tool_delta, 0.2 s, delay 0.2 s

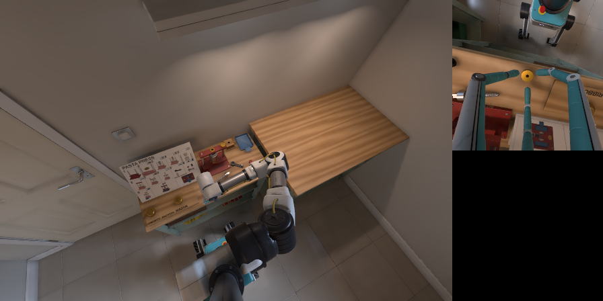R -107 1172 318, 0 100 0, -99 0 -14, 44, tips 0 -29 199, 25 14 199, -25 14 199. Camera 1212, 0 87 49, 100 0 0

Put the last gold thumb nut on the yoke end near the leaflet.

R498500524500500500489t500508500i493497500m507496500
